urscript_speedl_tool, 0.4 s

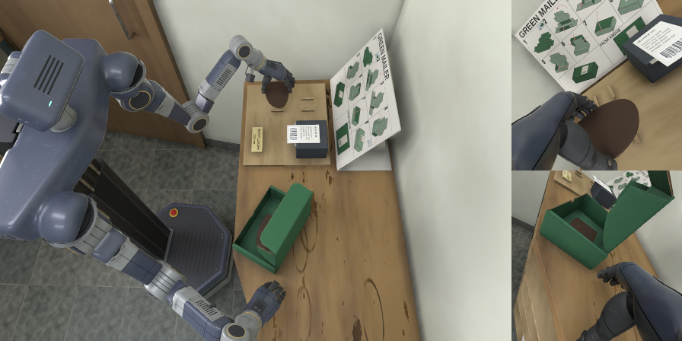R -68 1114 131, 3 100 4, 54 -5 84, 96, tips 15 -13 123, 21 106 124, 4 107 125, -13 107 121, -28 103 103. L -4 1066 891, 0 100 0, -100 0 0, 85, tips 16 2 125, 21 -98 126, 4 -99 125, -13 -97 122, -28 -96 107. Base. Camera 2022, -7 89 46, 100 8 0

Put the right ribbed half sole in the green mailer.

speedl(in_tool([0.000, 0.000, 0.000, 0.00, 0.00, 0.00]), a=5) # right
rq_move(1) # right
set_thumb([0.000, 0.000, 0.000]) # right
set_index([0.000, 0.000, 0.000]) # right
set_middle([0.000, 0.000, 0.000]) # right
set_ring([0.000, 0.000, 0.000]) # right
set_little([0.000, 0.000, 0.000]) # right
speedl(in_tool([0.001, 0.000, -0.042, 0.00, 0.00, 0.00]), a=5) # left
rq_move(68) # left
set_thumb([0.000, 0.000, 0.000]) # left
set_index([0.000, 0.000, 0.000]) # left
set_middle([0.000, 0.000, 0.000]) # left
set_ring([0.000, 0.000, 0.000]) # left
set_little([0.000, 0.000, 0.000]) # left
set_base([0.000, 0.000, 0.000])
